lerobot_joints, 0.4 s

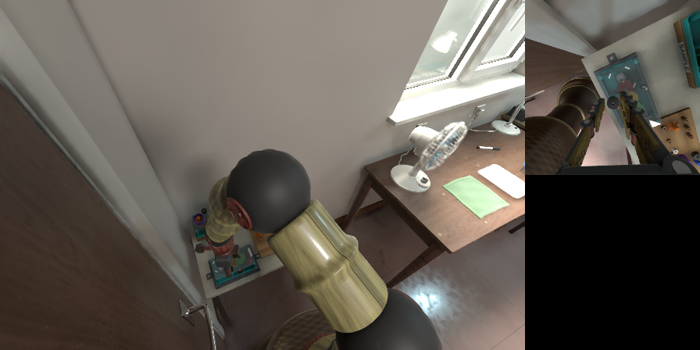R joints -34 11 42 106 0 22 133, 395 246 95, -1 -1 -100, 99 -15 -1, 32. Torso joints 267. Camera 54 181 977, 66 -12 -74, -17 -99 0
{"j1.pos": -34.0, "j2.pos": 10.7, "j3.pos": 41.7, "j4.pos": 105.5, "j5.pos": -0.4, "j6.pos": 22.4, "j7.pos": 133.0, "grip.pos": 24, "t1.pos": 267.3}

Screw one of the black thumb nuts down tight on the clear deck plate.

{"j1.pos": -33.8, "j2.pos": 10.6, "j3.pos": 41.7, "j4.pos": 105.7, "j5.pos": 0.1, "j6.pos": 22.4, "j7.pos": 82.5, "grip.pos": 24, "t1.pos": 267.3}
